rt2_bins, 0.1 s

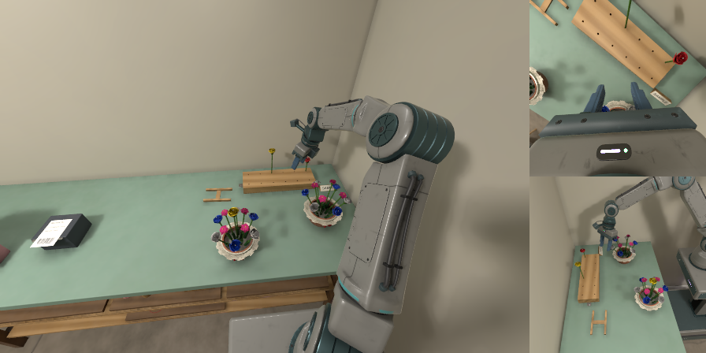R 656 -59 215, 21 18 -96, 68 -73 1, 47. Base. Camera 7 142 736, 74 -7 -67, -10 -100 0

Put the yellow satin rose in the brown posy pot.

0 143 137 130 129 126 116 146 128 128 128
